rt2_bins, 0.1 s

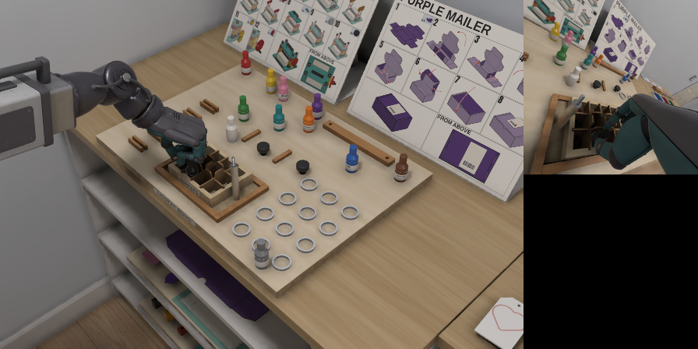R 615 176 86, 1 -4 -100, 95 -31 2, 2, tips 23 29 122, 21 64 122, 5 29 74, -9 31 82, -18 33 72. Base. Camera 372 -724 868, 30 68 -67, 91 -42 -3

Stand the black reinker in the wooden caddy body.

0 128 128 128 128 128 128 240 127 130 128 128 128 128 128 128 128 128 128 128 128 128 128 128 128 128
